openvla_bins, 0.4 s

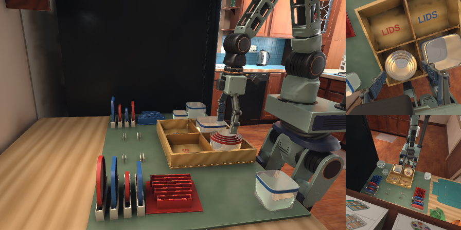R 196 34 822, -5 95 32, -16 -32 93, 113. Base. Camera 408, 4 -95 -32

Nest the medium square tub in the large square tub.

116 100 194 125 192 150 208 128 128 128
